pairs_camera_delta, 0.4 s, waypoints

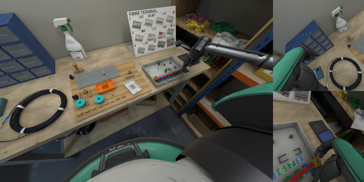R 330 -166 624, -2 58 82, 56 -67 49, 33, tips 16 23 124, 25 70 125, 6 72 124, -10 42 58, -22 40 54. L -463 -77 121, -1 57 82, 45 73 -51, 96, tips 15 12 123, 21 -106 124, 4 -106 125, -13 -107 122, -28 -104 102. Base. Head -18 52. Camera 1364, 2 -57 -82

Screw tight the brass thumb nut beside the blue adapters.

R: position x=+1 y=+0 z=-1 rotation rx=+0.1 ry=-1.2 rz=-1.6 grip=+1 thumb thumb_x=+0 thumb_y=-1 thumb_z=+1 index index_x=-1 index_y=+1 index_z=+0 middle middle_x=+0 middle_y=-1 middle_z=+1 ring ring_x=+0 ring_y=-2 ring_z=+7 little little_x=+1 little_y=-1 little_z=+5 | L: position x=+0 y=+0 z=+0 | base forward=+0 left=+0 turn_left=+0.0
